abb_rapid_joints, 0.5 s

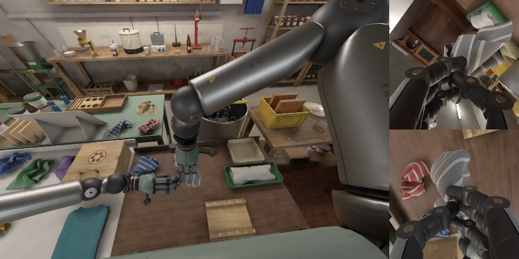R joints 120 12 -110 123 -62 18 30, 378 -10 309, 0 0 -100, -99 17 0, 0, tips 0 -3 142, 23 0 144, 0 11 148, -23 -1 144. L joints 60 65 -108 118 1 31 -8, 362 46 224, 0 -99 -17, 78 10 -61, 0, tips 0 7 145, 23 6 144, 0 -8 149, -23 2 145. Torso joints 849. Base. Camera 134 -7 776, 68 -8 -73, -11 -99 0
T_ROB_R: MoveAbsJ [120.5,11.9,-110.1,123.4,-62.5,17.7,30.4], vmax, fine, tool0;
T_ROB_R: g_MoveTo 0.0;
T_ROB_R: Set_thumb [0.0,-2.6,142.4];
T_ROB_R: Set_index [23.0,0.1,143.9];
T_ROB_R: Set_middle [0.0,11.5,148.5];
T_ROB_R: Set_ring [-23.0,-0.6,143.9];
T_ROB_L: MoveAbsJ [59.8,64.6,-108.5,118.0,1.3,30.6,-7.7], vmax, fine, tool0;
T_ROB_L: g_MoveTo 0.0;
T_ROB_L: Set_thumb [0.0,6.9,144.8];
T_ROB_L: Set_index [23.0,5.5,143.8];
T_ROB_L: Set_middle [0.0,-7.7,149.3];
T_ROB_L: Set_ring [-23.0,1.8,145.3];
Set_torso [848.9];
Set_base [0.0,0.0,0.0];

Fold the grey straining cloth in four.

T_ROB_R: Set_thumb [0.0,3.1,139.4];
T_ROB_R: Set_index [23.0,-0.5,143.5];
T_ROB_R: Set_middle [0.0,-1.1,143.3];
T_ROB_R: Set_ring [-23.0,-0.4,144.0];
T_ROB_L: MoveAbsJ [63.6,69.2,-107.4,121.1,-3.2,31.7,-7.8], vmax, fine, tool0;
T_ROB_L: Set_thumb [0.0,-3.0,140.1];
T_ROB_L: Set_index [23.0,4.7,144.1];
T_ROB_L: Set_middle [0.0,5.0,144.2];
T_ROB_L: Set_ring [-23.0,4.0,144.2];
Set_base [0.2,-0.1,0.0];
